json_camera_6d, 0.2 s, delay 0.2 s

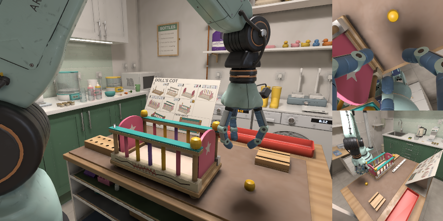R 184 77 489, 2 97 25, -4 25 -97, 44, tips 0 -30 146, 26 15 146, -26 15 147. Base. Camera 354, -1 -97 -24
{"arm": {"position": [0.184, 0.077, 0.489], "rotation": [0.999, -0.014, -0.045, -0.040, 0.247, -0.968], "gripper": 0.044, "thumb": [0.000, -0.030, 0.146], "index": [0.026, 0.015, 0.146], "middle": [-0.026, 0.015, 0.147]}, "base": [0.000, 0.000, 0.000]}

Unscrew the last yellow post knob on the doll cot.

{"arm": {"position": [0.097, 0.030, 0.458], "rotation": [0.840, 0.116, -0.530, -0.542, 0.214, -0.813], "gripper": 0.044, "thumb": [0.000, -0.030, 0.146], "index": [0.026, 0.015, 0.146], "middle": [-0.026, 0.015, 0.147]}, "base": [0.000, 0.000, 0.000]}
